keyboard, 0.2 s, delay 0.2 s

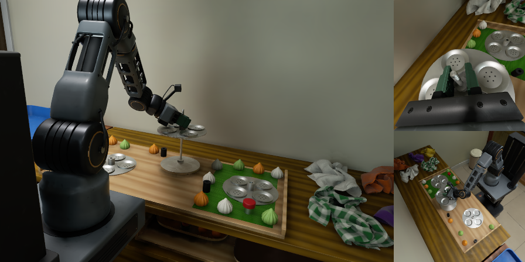R -27 269 960, 85 47 23, 26 -1 -97, 24. Base. Camera 466, 2 30 95, 100 -7 0

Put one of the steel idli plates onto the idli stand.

> a1 f32 x24
